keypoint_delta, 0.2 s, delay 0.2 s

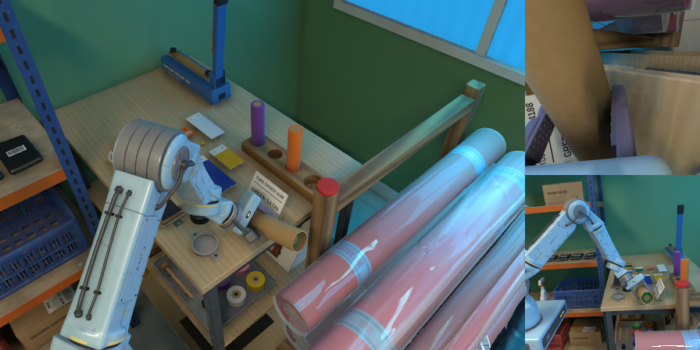R -17 876 695, 64 76 9, -49 50 -71, 54. Base. Camera 917, 0 69 72, 100 0 0

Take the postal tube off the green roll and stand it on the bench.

R473501515523467486550460490 B500500500
